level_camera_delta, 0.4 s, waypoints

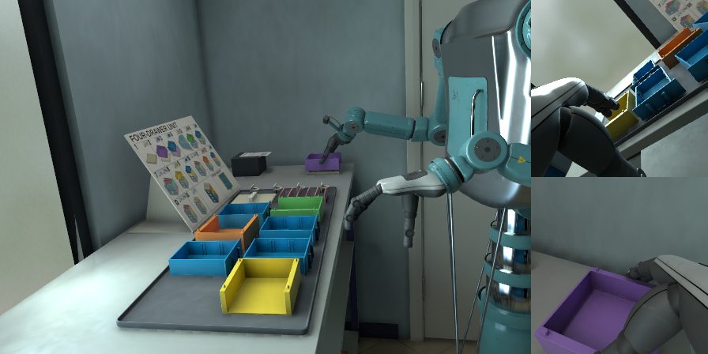R 189 335 1594, -57 81 13, 24 1 97, 96, tips 17 -12 122, 22 114 120, 4 113 122. L 180 302 746, -42 91 1, 91 42 -2, 96, tips 15 12 123, 21 -106 124, 4 -106 125. Base. Camera 1184, -2 23 97, 100 9 0

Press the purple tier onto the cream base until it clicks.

R502501503500499500499t500540502i498466507m501481503 L500500500 B500500500
